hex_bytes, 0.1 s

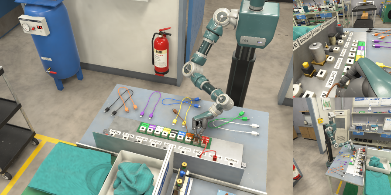R 202 1131 916, -23 74 -63, -94 0 34, 0, tips 13 37 125, 17 50 125, 6 45 63, -10 42 56, -22 42 51. Base. Camera 2003, -4 68 73, 100 5 0

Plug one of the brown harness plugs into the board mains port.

7DB80E8297FD7E9801FE6800800800800800800800800800800800800800800800800800800
